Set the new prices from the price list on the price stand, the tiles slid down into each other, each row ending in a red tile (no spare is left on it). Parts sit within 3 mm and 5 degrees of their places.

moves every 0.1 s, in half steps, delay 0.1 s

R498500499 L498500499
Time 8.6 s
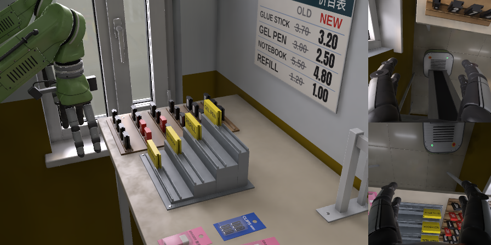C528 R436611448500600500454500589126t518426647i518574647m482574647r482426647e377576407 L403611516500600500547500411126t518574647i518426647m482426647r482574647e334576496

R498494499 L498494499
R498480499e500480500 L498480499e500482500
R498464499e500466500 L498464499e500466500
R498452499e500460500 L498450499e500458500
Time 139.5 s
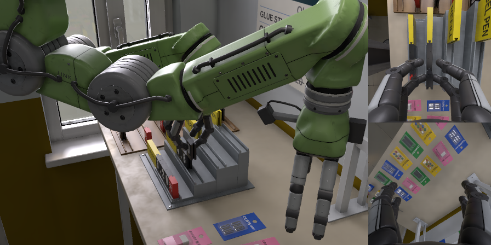C528 R545594368500600500538500592126t518426647i518574647m482574647r482426647e476559387 L498617450492596526594499535023t519520647i518480647m482488645r482513646e433570462

L496504502
L496508502
L497508501
L498508499
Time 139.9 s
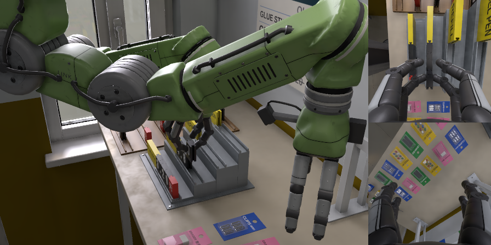C528 R545595368500600500538500592126t518426647i518574647m482574647r482426647e476559387 L498619451491596527594499535023t519520647i518480647m482488645r482513646e432571462

L498510499
L497510501
L496510502
L496510502
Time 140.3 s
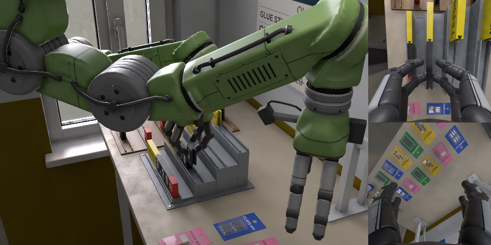C528 R545595368500600500538500592126t518426647i518574647m482574647r482426647e476559387 L498620450491596527594499535023t519520647i518480647m482488645r482513646e432572462

L497510501
L497510501
L497510501
L497510501
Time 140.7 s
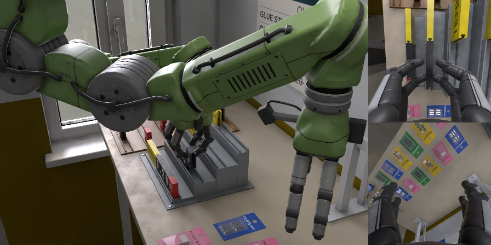C528 R545595368500600500538500592126t518426647i518574647m482574647r482426647e476559387 L498623451491596527594499535023t519520647i518480647m482488645r482513646e432573462

L497510501
L497510501
L497510501
L497508501
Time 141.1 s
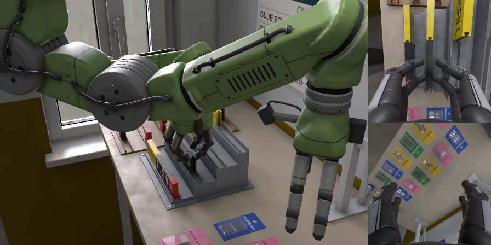C528 R545595368500600500538500592126t518426647i518574647m482574647r482426647e476559387 L498626451491596527594499535023t519520647i518480647m482488645r482513646e432575462

L497508501
hold
hold
L497500501
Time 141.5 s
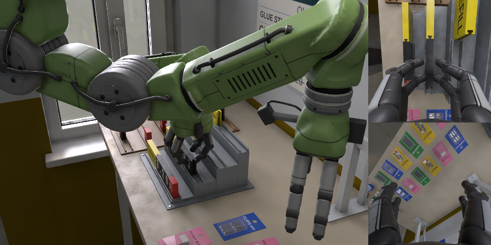C528 R545595368500600500538500592126t518426647i518574647m482574647r482426647e476559387 L498627451492596527594499535023t519520647i518480647m482488645r482513646e432575462

Lm500515494r500485494
Lm500507497r500493497
Lm500500501r500500501
L497496501t500501500i500499500m500499500r500501500
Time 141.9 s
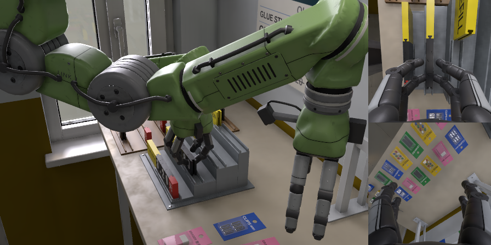C528 R545595368500600500538500592126t518426647i518574647m482574647r482426647e476559387 L498628451492596526594499535023t519520647i518480647m482487645r482513646e432575462

L497492501t500502500i500498500m500499500r500502500
L497474501t500503500i500497500m500498499r500502499
L496452502t500503500i500497500m500498500r500502500
L489440517t500501500m500498500
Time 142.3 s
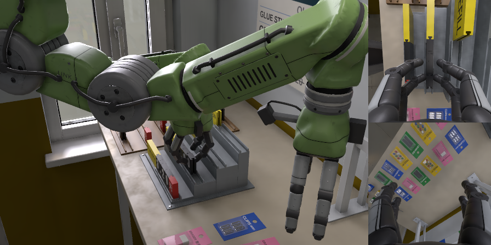C528 R545595368500600500538500592126t518426647i518574647m482574647r482426647e476559387 L498624451492596526594499535028t519522647i518478647m482485645r482516646e432573462

L477436538m500494501r500505501
L465444561t500499500i500501500r500505501
L456458578501498503500i500501500m500495501r500505500
L450476587r500503500
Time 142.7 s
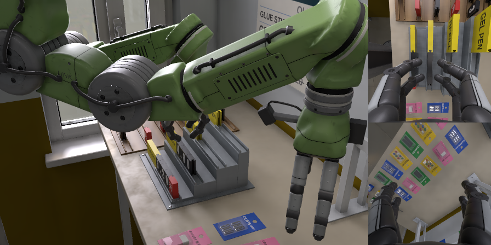C528 R545595368500600500538500592126t518426647i518574647m482574647r482426647e476559387 L493611460492596526594498535029t519523647i518477647m482480646r482520647e425567468

L449492588
L449512588503500502500m500499500
L448528586
L447540580
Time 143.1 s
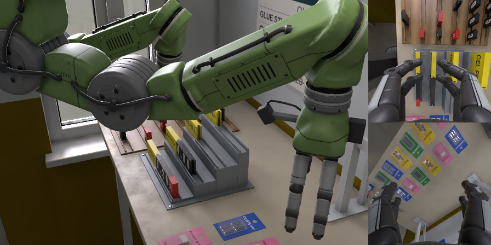C528 R545594368500600500538500592126t518426647i518574647m482574647r482426647e476559387 L484610476491596526594499535028t519522647i518478647m482478647r482522646e415568473

L448550576
L450554572
L452556569
L461550556502500501500
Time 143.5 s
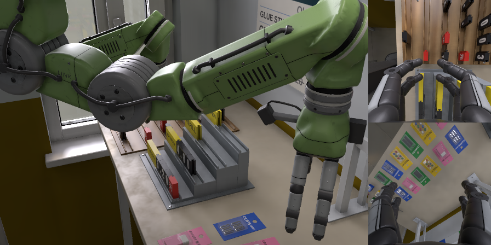C528 R545595368500600500538500592126t518426647i518574647m482574647r482426647e476559387 L472622495491596526594499535028t519522647i518478647m482478647r482522646e401577477

L473538537
L484524521
L492514509
L496506502502500501500
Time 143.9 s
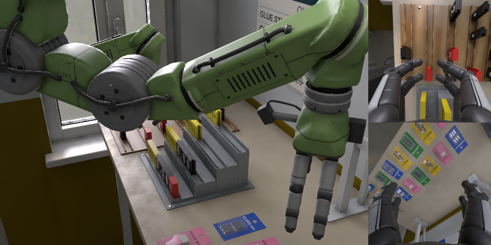C528 R545594368500600500538500592126t518426647i518574647m482574647r482426647e476559387 L467629502490596527594500535028t519522647i518478647m482478647r482522646e398580477

hold
hold
hold
hold
L497514501t500497500i500503500m500503500r500497500
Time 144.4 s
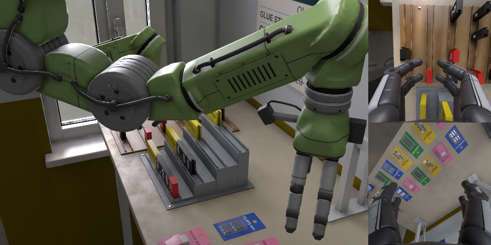C528 R545595368500600500538500592126t518426647i518574647m482574647r482426647e476559387 L467630502490596527594500535028t519522647i518478647m482478647r482522646e398580477

L497528501t500493498i500510497m500509497r500491497
L497530501t500498500i500502500m500502500r500498500
L496522499
L497512501
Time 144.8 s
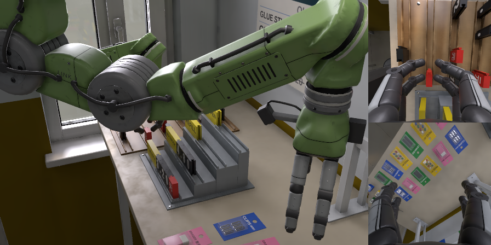C528 R545595368500600500538500592126t518426647i518574647m482574647r482426647e476559387 L467635502489596527594501535019t519518646i518483646m482483646r482517646e397582476

hold
hold
hold
Lm500515496r500485496
Lm500516495r500484495
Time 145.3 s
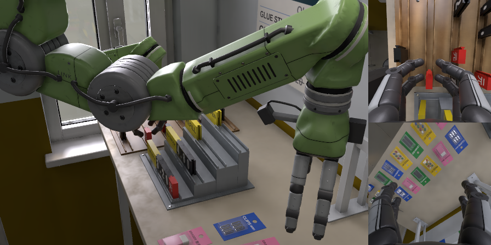C528 R545595368500600500538500592126t518426647i518574647m482574647r482426647e476559387 L467636502490596527594500535022t519519647i518481647m482481646r482519646e397582476

Lm500515494r500485494
Lm500516492r500484492
hold
Lm500516493r500484493
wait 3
L497494501
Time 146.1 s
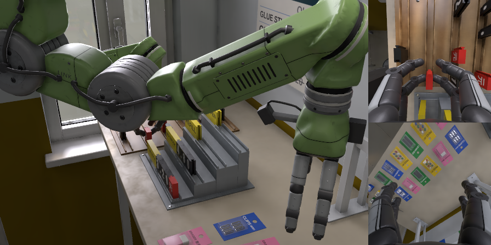C528 R545595368500600500538500592126t518426647i518574647m482574647r482426647e476559387 L467636502490596527594500535022t519519647i518481647m482488645r482512645e397582476

L498486499
L499468494
L504448486
L516438465
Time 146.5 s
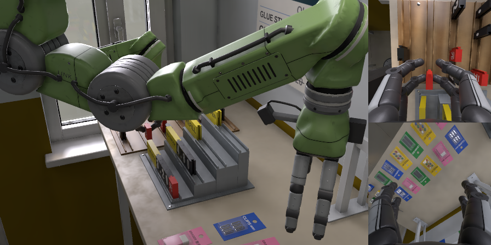C528 R545595368500600500538500592126t518426647i518574647m482574647r482426647e476559387 L468629501490596527594500535022t519519647i518481647m482488645r482512645e398580477

L530438443
L538442427
L543448420
L544454419
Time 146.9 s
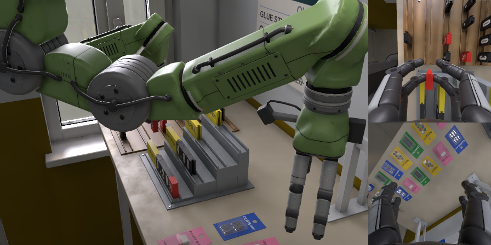C528 R545595368500600500538500592126t518426647i518574647m482574647r482426647e476559387 L476617486490596528594500535023t519519647i518481647m482488645r482512645e407573475

L543462416
L547472414
L548482412
L548492412
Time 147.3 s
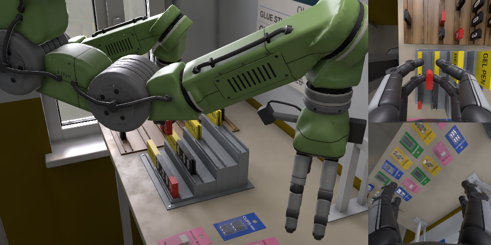C528 R545594368500600500538500592126t518426647i518574647m482574647r482426647e476559387 L487611468489595528594500535022t519519647i518481647m482488645r482512645e420567470

L548500412
L549504415
L547508418
L536510435
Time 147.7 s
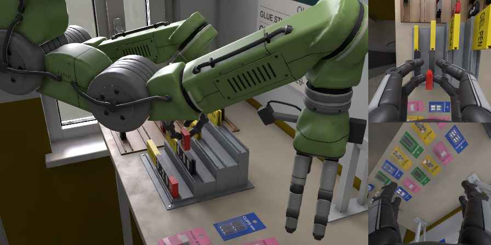C528 R545595368500600500538500592126t518426647i518574647m482574647r482426647e476559387 L497612449489595528594501535023t519519647i518481647m482488645r482512645e434565461

L523510458
L510510478
L502506494
L497502501
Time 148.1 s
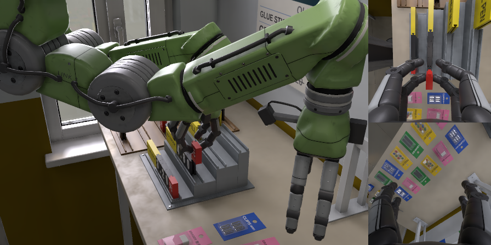C528 R545595368500600500538500592126t518426647i518574647m482574647r482426647e475559388 L501614442489595528594500535022t519519647i518481647m482488645r482512645e438566457

hold
hold
hold
hold
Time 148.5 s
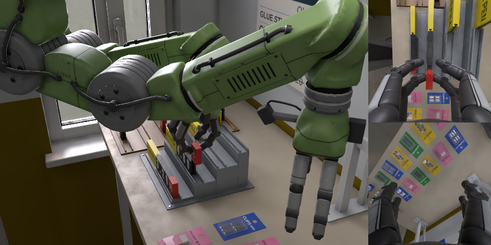C528 R545595368500600500538500592126t518426647i518574647m482574647r482426647e476559387 L501614442490596527594500535022t519519647i518481647m482488645r482512645e438566457

L498500503
L496504507498500499500
L493506507497500498500
L493508507497500498500
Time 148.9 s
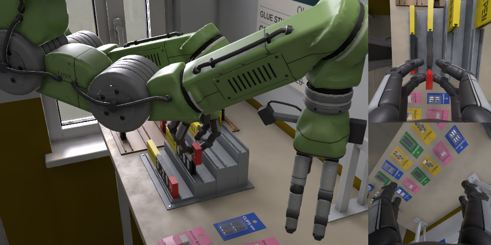C528 R545595368500600500538500592126t518426647i518574647m482574647r482426647e476559387 L501615443490596526594500535022t519519647i518481647m482488645r482512645e437567458

L494508506
L496506502
L497504501e500496500
Re501502498 L497504501e499492502
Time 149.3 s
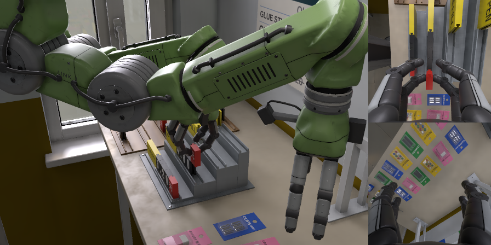C528 R545595368500600500538500592126t518426647i518574647m482574647r482426647e476559387 L500617444490596525594500535022t519519647i518481647m482488645r482512645e437568459

L496506502
L496506502
L497506501
L497508501
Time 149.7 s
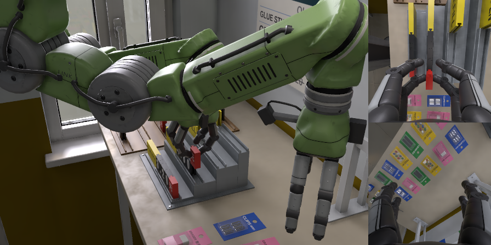C528 R545594368500600500538500592126t518426647i518574647m482574647r482426647e476559387 L500618444490596526594500535022t519519647i518481647m482488645r482512645e436569459

L497510501
L497510501
L497510501
L497510501
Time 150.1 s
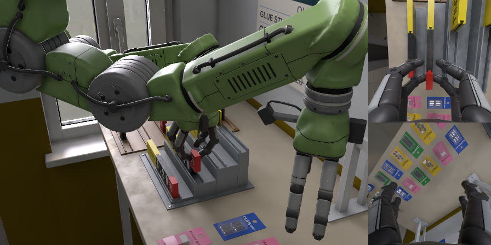C528 R545595368500600500538500592126t518426647i518574647m482574647r482426647e476559387 L500621444491596525594500535022t519519647i518481647m482488645r482512645e436570459

L497510501
L497508501
L497510501
L497510501
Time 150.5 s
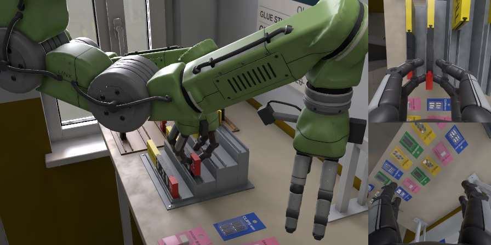C528 R545595368500600500538500592126t518426647i518574647m482574647r482426647e476559387 L500623444490596526594500535022t519519647i518481647m482488645r482512645e436571459

L497510501
L497510501
L497510501
L497510501
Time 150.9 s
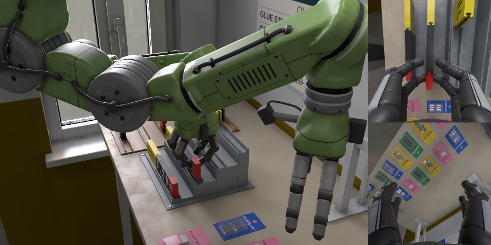C528 R545595368500600500538500592126t518426647i518574647m482574647r482426647e476559387 L500626444490596526594500535022t519519647i518481647m482488645r482512645e436572459

L497510501
L497508501
hold
hold
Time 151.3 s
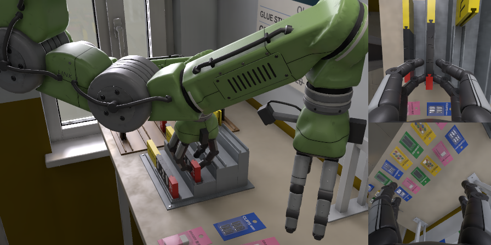C528 R545595368500600500538500592126t518426647i518574647m482574647r482426647e476559387 L500628444491596525594500535022t519519647i518481647m482488645r482512645e436573459

Lm500514494r500486494
Lm500507498r500493498
L497494501m500500501r500500501
L497486501t500501500i500499500m500499500r500501500
L496466502t500502500i500498500m500499499r500501499
L495446508t500503500i500497500m500498499r500502499
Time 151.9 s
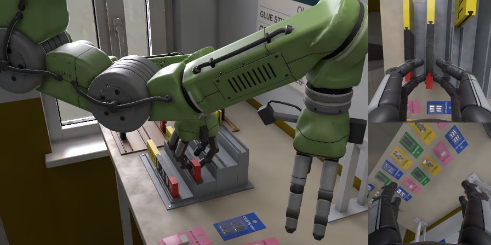C528 R545595368500600500538500592126t518426647i518574647m482574647r482426647e476559387 L500624444491596525594500535024t519520647i518480647m482486645r482514645e436572459

L489436528
L483434551
L479440572m500495501r500505501
L474450586m500495501r500505501
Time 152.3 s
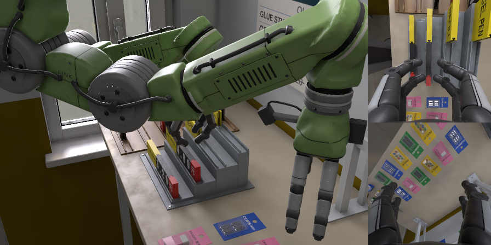C528 R545595368500600500538500592126t518426647i518574647m482574647r482426647e476559387 L498612452492596525594499535029t519522647i518478647m482484645r482516645e433567462

L470462593503500502500m500495501r500505501
L471474596m500497501r500503501
L471490596r500502501
L469506597
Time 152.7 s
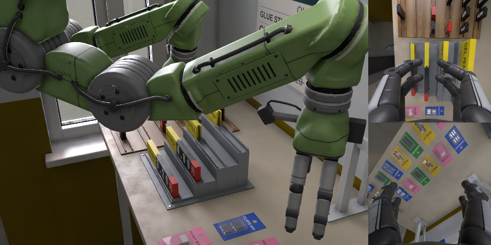C528 R545594368500600500538500592126t518426647i518574647m482574647r482426647e476559387 L492605474491596525594499535029t519523647i518478647m482479646r482521646e424563472

L471524596m500499500
L471540591503500502500
L473552585
L474560579
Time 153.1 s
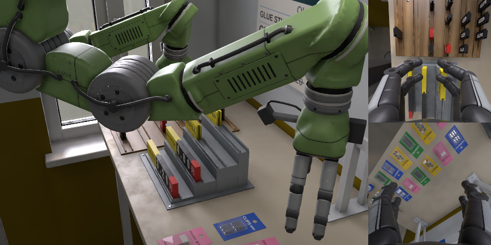C528 R545595368500600500538500592126t518426647i518574647m482574647r482426647e476559387 L486613494490596526594500535029t519523647i518478647m482478646r482522647e417569477

L475566570
L478566562
L483554544
L491540525
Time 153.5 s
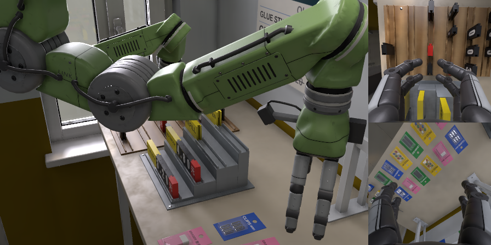C528 R545595368500600500538500592126t518426647i518574647m482574647r482426647e476559387 L483625506489596526594501535029t519523647i518478647m482478646r482522647e414576479

L495524511
L496512502
hold
hold
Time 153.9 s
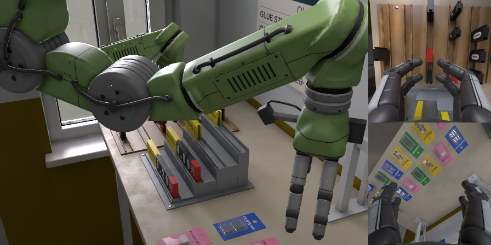C528 R545595368500600500538500592126t518426647i518574647m482574647r482426647e476559387 L482630508490596527594500535029t519523647i518478647m482478646r482522647e413578479

hold
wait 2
L497512501t500499500i500502500m500501500r500499500e503518499
L498526499503498499500t500492498i500512497m500511497r500489497e500520500
L498526499t500498500i500502500m500502500r500498500
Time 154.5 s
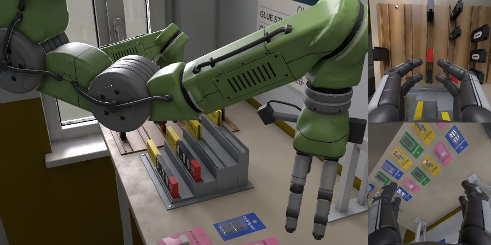C528 R545594368500600500538500592126t518426647i518574647m482574647r482426647e476559387 L482631508490596527594500535028t519522647i518478647m482478646r482522647e413580479

L497518501t500494498i500509497m500508498r500491498
L497510501t500502501i500496501m500497501r500503501
Lm500497501
L497500501
